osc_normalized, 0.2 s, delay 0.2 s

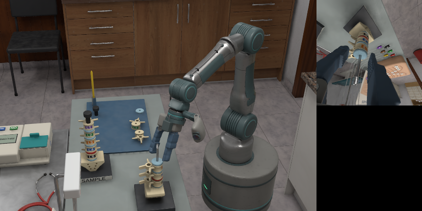R 412 320 1059, 30 35 -89, -61 79 11, 53. Base. Camera 614 1538 2044, -12 -84 -53, -99 14 0

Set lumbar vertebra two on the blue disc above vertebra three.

[-0.027, -0.193, 0.004, -0.008, 0.003, -0.197, -0.21, 0.000, 0.000, 0.000]
